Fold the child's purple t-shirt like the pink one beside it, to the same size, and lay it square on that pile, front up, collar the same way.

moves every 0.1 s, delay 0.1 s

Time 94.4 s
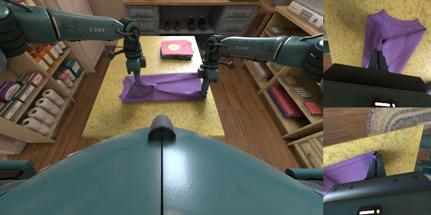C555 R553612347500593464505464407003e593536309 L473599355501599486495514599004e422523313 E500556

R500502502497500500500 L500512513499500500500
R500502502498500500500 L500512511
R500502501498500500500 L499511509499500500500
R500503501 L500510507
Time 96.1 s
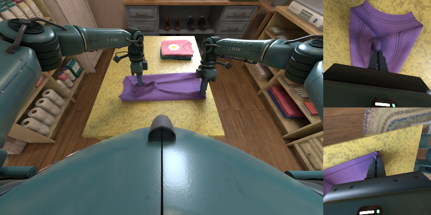C555 R553614349500591458505458409003e588539311 L473610365500599483495517598004e432533316 E500556

R500499504508500500500e510492496 L499499505504500500500
R500499504508500501511e510491496 L500499505504500500513e498495500
R500499505509500500500 L500500505505500500500e497493499
R499499505509500500509 L500499504505500499509
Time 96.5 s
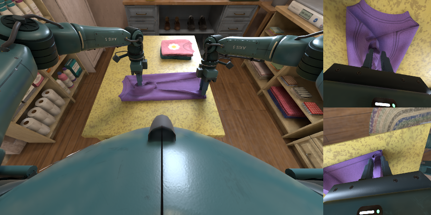C556 R553613351500595469505469405027e592535309 L473609366500599489495511599026e430531315 E500556

R500499504508500500500 L499500504504500499500
R500499505508500500500 L499499505504500500500
R500500506507500500500 L500500506505500500500
R499499507506500500500 L500500508506500500500
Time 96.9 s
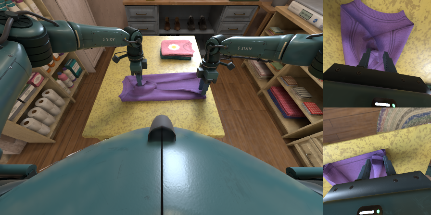C555 R553613353500598482505482402036e596533307 L473609368500600496495504600035e429529315 E500556

R499499508506500500500 L500500508506500500500
R499500508506500500500 L500500508506500500500
R500501507506500500500 L500500508506500500500
R500500508506500500500 L500500509506500500500
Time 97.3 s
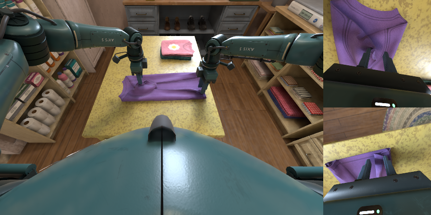C555 R552613356501600491505491401036e597532307 L473609372500600505495495600035e428528315 E500556

R500500508506500500500 L500499509506500500500
R499500508506500500500 L500499508506500500500
R499500508506500500500 L500500508506500500500
R500500508506500500500 L500500508506500500500
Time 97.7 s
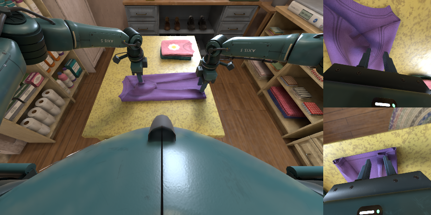C555 R552613360501600500506500400036e598532306 L473608376500599514495486599035e427528315 E500556

R500501508506500500500 L499500509506500500500
R500500507506500500500 L500500508506500500500
R499500504 L500500504
R500500501
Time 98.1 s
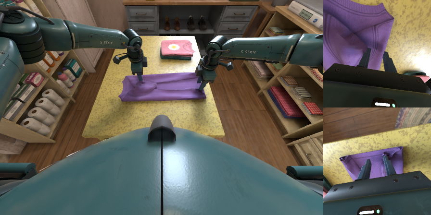C555 R552613363500600510506510401036e599531306 L473608379500597523495477597035e427527314 E500556

L500500500
hold
R500499500500501501509 L501499500500499499504
R500496501500504501500 L501496500499495499500
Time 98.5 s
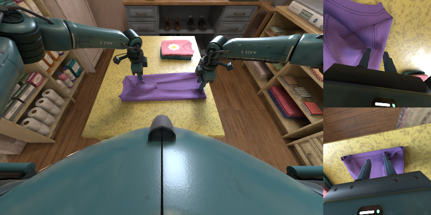C555 R552613363500599510505510401037e599531306 L473608380500597524495476597036e427527314 E500556

R500492501500507501500 L500492499498491498500
R500489501500509501500 L501490499498489497500
R500489501499510500500 L501490499498489498500
R499490501499510501500 L502491499498488498500
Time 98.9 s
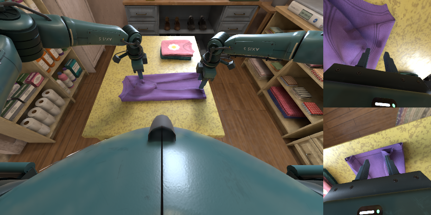C555 R552609364500599510494510401045e599530305 L473605379500598521480479596039e427526314 E500556

R499491501499510501500 L502493498498487498500
R500491500499511501500 L502495498498487498500
R499490500500511501500 L502496498498487497500
R499491500500511501500e499491500 L502498497498487497500
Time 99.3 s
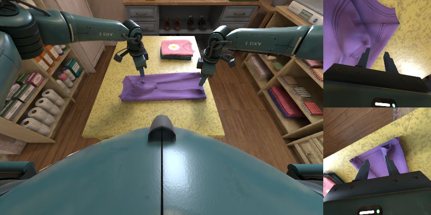C555 R552605364500600509477509403045e599528305 L474602378500598518461483591039e428524314 E500556

R498491500499512501500e497491501 L503499496498486498500
R497491499499513501500e498495501 L504500494497485498500
R497492498499514501500 L504500493498484498500
R496492498499514501500 L504500493498484498500
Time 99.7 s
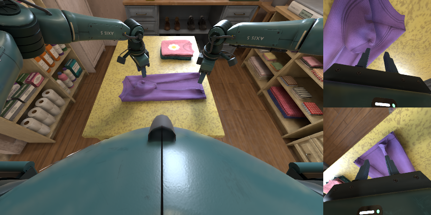C555 R551601364500600508459507409045e598526305 L475602376500599515441488580039e429524315 E500556

R495491498500514501500 L505500492498484498500
R494492497500514501500 L505499491498483498500
R495492497499515501500 L505499490497483498500
R494492497499515501500 L505500491497484498500
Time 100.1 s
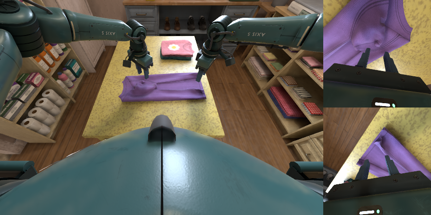C555 R548598363500600507440506420045e598524306 L477602373500599511422493563039e429523315 E500556

R494492497499515501500 L505500492498484498500
R494493496499515501500 L505500491498483499500e503493499
R494493497499515501500 L504500491498484499500
R494493497499515501500 L504500492498485499500
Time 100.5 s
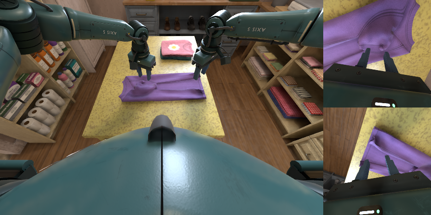C555 R546594361501600506422504437045e597522306 L480602369500600508409497541039e430521315 E500556

R494493497499514501500 L502500494498485499500
R495493496499514501500 L503501494498485499500
R495494496499514501500 L503502494498486499500
R494494496498514500500 L502504494498486500500
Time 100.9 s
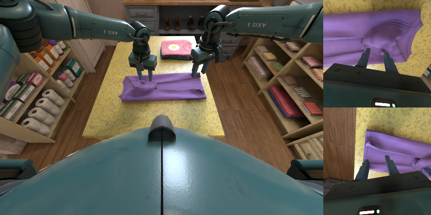C555 R543591360500600505410502456045e596520306 L481602366500600505402499519039e431520315 E500556

R493494496497514500500 L502506494498485500500
R494494496498514501500 L502507495498486500500
R495494495498514501500 L502508495498488500500
R495495495498513500500 L501508496498490500500
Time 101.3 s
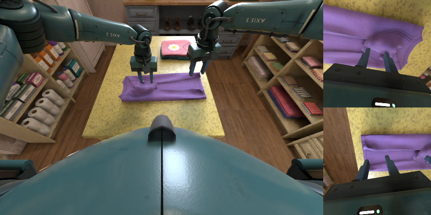C555 R541588358500600501403500477045e594519307 L482605363500600501400500497039e432521315 E500556

R495496496499513500500e496494501 L500508498499492500500
R496496496499514500500e497493500 L500508499500495500500
R496496497500514500500 L500507500500497500500
R497497497500514500500 L500507500500498500500
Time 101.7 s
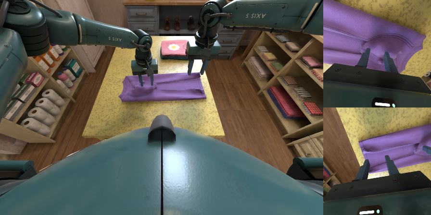C555 R539586356500600500400500498045e593517307 L482608362500600500401500486039e433523315 E500556

R497498497500514500500 L500508500500498500500
R497497497500514500500 L500508500500498500500
R497497497500514500500 L500508500
R498498497500514500500 L500508500
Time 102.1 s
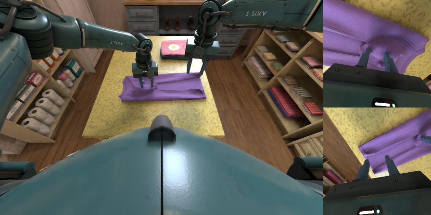C555 R537585355500600500402500520045e593515307 L482612362500600500401500483039e433525316 E500556

R498498498500513500500 L501508500500499500500
L500505500
R500500500499502500500
hold
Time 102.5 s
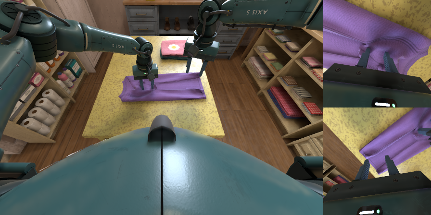C555 R537584354500600500406500534045e593514307 L482614362500600500402500482039e434527316 E500556

R500500500500500500500
R500500500500500500505 L500499500
R499499500500504500500 L500494500500499500500
R497499499500507500500 L500489500500497500500
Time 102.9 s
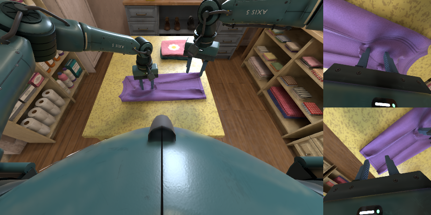C555 R537584354500600499406500535049e593514307 L482614362500600500402500482039e434526316 E500556

R496498499500509500500 L500486500500496500500
R496498499500510500500 L501485500500495500510
R496498499500510500500 L500485500500494500500
R496498498500510500500 L500486500500493500500
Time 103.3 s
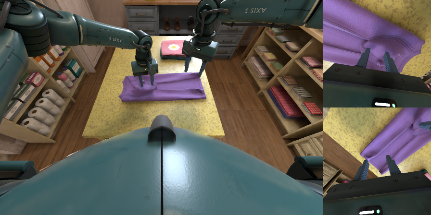C555 R535584354500600499412500548050e592514307 L482607362500600500403500475045e433523315 E500556

R495498498500511500500 L500487500500492500500
R495498499500511500500 L500486500500490500500
R495498499500512500500 L499486498500488500500
R495498498500513500500 L498486497500486500500
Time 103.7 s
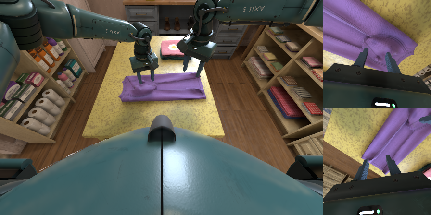C555 R533583353500600500422500562050e590513307 L482601362500600500408500462049e432519315 E500556

R494498498500513500500 L498486496500485500500
R494498498500513500500 L499486495500484500500e498485496
R494498498500513500500 L499487495500482500500
R494498498500514500500 L499487495500481500500
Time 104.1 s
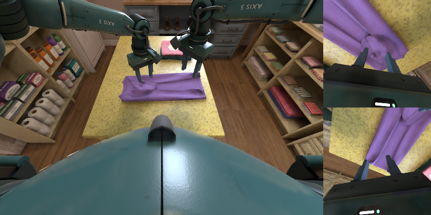C555 R530582352500600500436500577050e589512308 L482595360500600500419500441049e430513313 E500556

R494499498500514500500 L498487495500481500500
R494499498500513500500 L498488494500482500500
R495498498500513500500 L498488494500482500500
R495498498500513500500e495493500 L499489494500482500500
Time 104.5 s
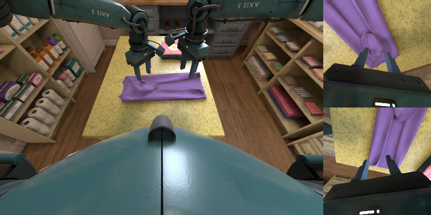C555 R528581351500600500454500589050e587510308 L481589358500600500440500420049e429508311 E500556

R495498498500513500500 L499490493500483501500
R495498498500513500500 L499491493500484501500
R495499497500512500500 L499491493500484500500
R495499497500512500500 L499491492500483500500
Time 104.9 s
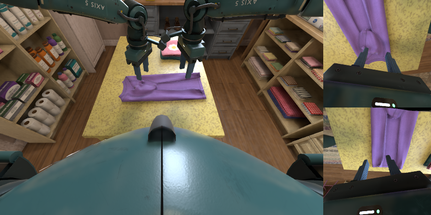C555 R525580350500600500473500596050e585508308 L481585355499600500463500407049e428503309 E500556

R496499498500512500500 L499491491500483500500
R496499498500512500500 L499492491500483500500e492497496
R496499498500512500500 L499493490499483500500e492499497
R496499498500511500500 L499494491499485500500
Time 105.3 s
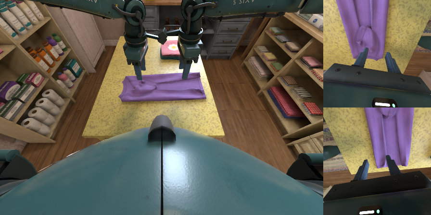C555 R523580349500600500492500600050e584507308 L480581351500600500489500401049e426499307 E500556

R498499498500507500500 L500496495500491500500
hold
L500500500
hold
hold
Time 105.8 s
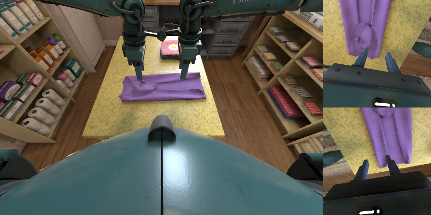C555 R523579349500600500500500600050e583506308 L480580349500600500500500400049e425498306 E500556

B499499501
B498496504
B498493506
B497491508
B495488511
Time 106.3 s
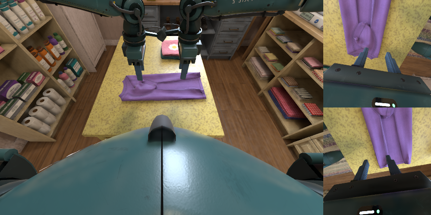C555 R523579349500600500500500600050e583506308 L480580349500600500500500400049e425498306 E500556

B494485514
B494483516
B493481517
B492478520
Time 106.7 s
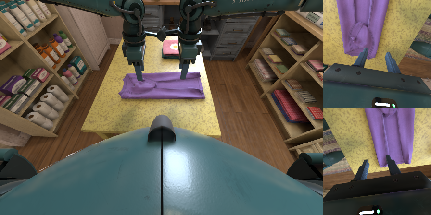C555 R523579349500600500500500600050e583506308 L480580349500600500500500400049e425498306 E500556

B491476522
B490473524
B490472525
B489470527
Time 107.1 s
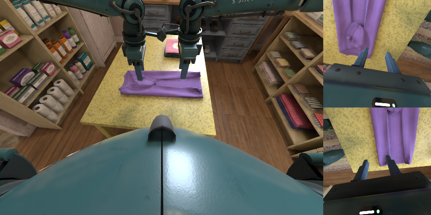C555 R523579349500600500500500600050e583506308 L480580349500600500500500400049e425498306 E500556

B488468529
B488466531
B488465532
B488464532
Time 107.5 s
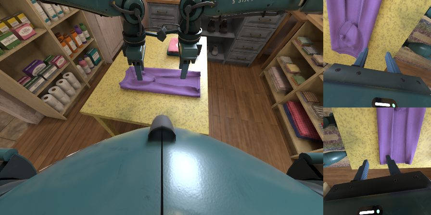C555 R523579349500600500500500600050e583506308 L480580349500600500500500400049e425498306 E500556

B487463533
B486463534
B486462535
B486461536
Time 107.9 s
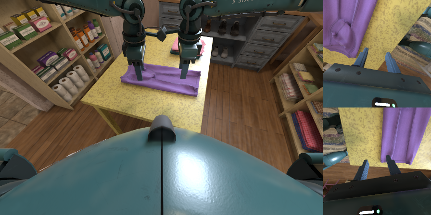C555 R523579349500600500500500600050e583506308 L480580349500600500500500400049e425498306 E500556

B486460536
B487461535
B487461536
B486461535
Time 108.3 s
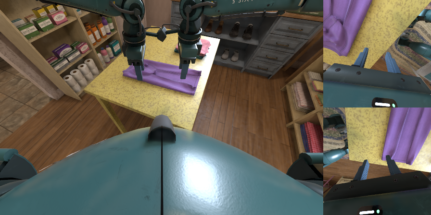C555 R523579349500600500500500600050e583506308 L480580349500600500500500400049e425498306 E500556

B486462534
B487462534
B487463534
B487465532
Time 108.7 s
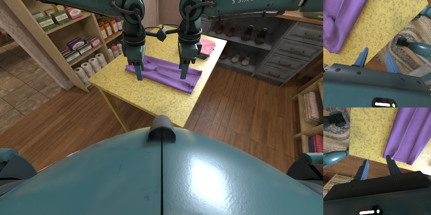C555 R523579349500600500500500600050e583506308 L480580349500600500500500400049e425498306 E500556

B488466531
B488467530
B489469529
B489471527
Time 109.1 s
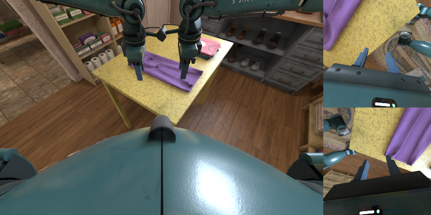C555 R523579349500600500500500600050e583506308 L480580349500600500500500400049e425498306 E500556

B490473525
B491474523
B491476521
B492479519
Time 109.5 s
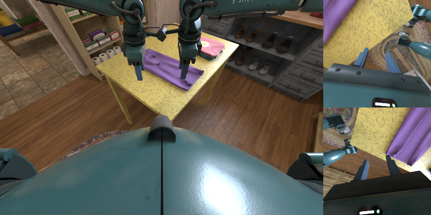C555 R523579349500600500500500600050e583506308 L480580349500600500500500400049e425498306 E500556

B493481517
B494484515
B495486513
B496489511
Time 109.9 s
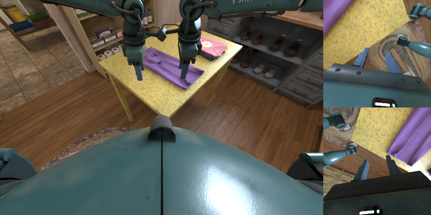C555 R523579349500600500500500600050e583506308 L480580349500600500500500400049e425498306 E500556

B497491508
B497494505
B498497503
hold
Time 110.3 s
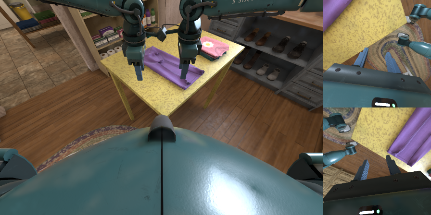C555 R523579349500600500500500600050e583506308 L480580349500600500500500400049e425498306 E500556

B501498501
B501495503
B501493505
B500491507
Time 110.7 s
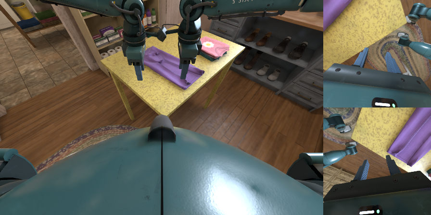C555 R523579349500600500500500600050e583506308 L480580349500600500500500400049e425498306 E500556

B501488509
B501486511
B501484512
B501482513
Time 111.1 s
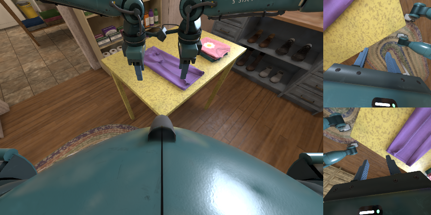C555 R523579349500600500500500600050e583506308 L480580349500600500500500400049e425498306 E500556

B502480515
B503478517
B503476518
B502474519
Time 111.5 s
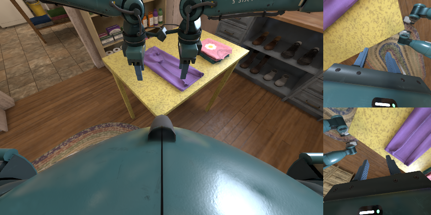C555 R523579349500600500500500600050e583506308 L480580349500600500500500400049e425498306 E500556

B502472521
B503471523
B503470523
B503468524
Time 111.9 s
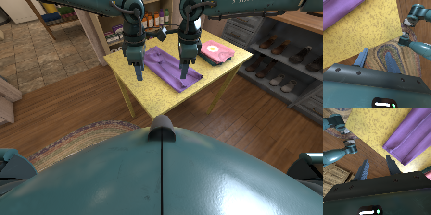C555 R523579349500600500500500600050e583506308 L480580349500600500500500400049e425498306 E500556

B504466526
B504465526
B504464527
B504464528
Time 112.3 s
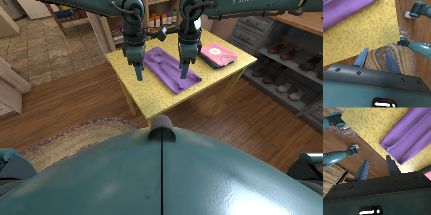C555 R523579349500600500500500600050e583506308 L480580349500600500500500400049e425498306 E500556

B504463528
B504462529
B504461529
B504461529
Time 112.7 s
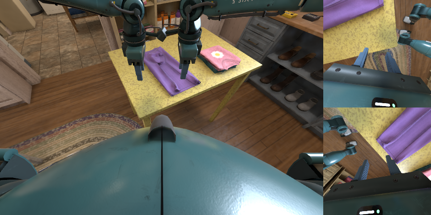C555 R523579349500600500500500600050e583506308 L480580349500600500500500400049e425498306 E500556

B504461530
B504461530
B504462529
B504461529
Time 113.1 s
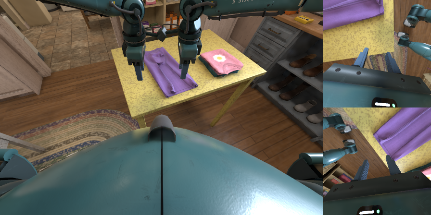C555 R523579349500600500500500600050e583506308 L480580349500600500500500400049e425498306 E500556

B504461529
B504462529
B504463528
B504464528
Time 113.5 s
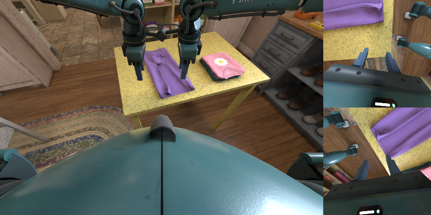C555 R523579349500600500500500600050e583506308 L480580349500600500500500400049e425498306 E500556

B504465527
B504466526
B503467525
B503468524
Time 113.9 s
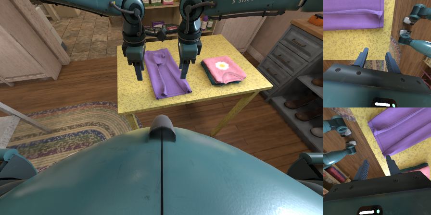C555 R523579349500600500500500600050e583506308 L480580349500600500500500400049e425498306 E500556

B503469523
B503471522
B503473521
B503474520
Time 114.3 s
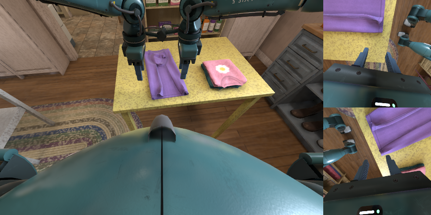C555 R523579349500600500500500600050e583506308 L480580349500600500500500400049e425498306 E500556

B502476518
B502478516
B502480515
B501483513
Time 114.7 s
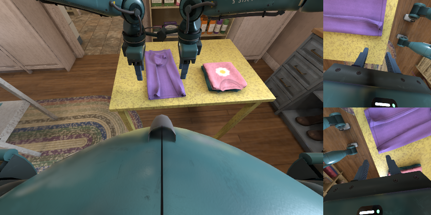C555 R523579349500600500500500600050e583506308 L480580349500600500500500400049e425498306 E500556

B501485512
B501487510
B501489508
B501491507
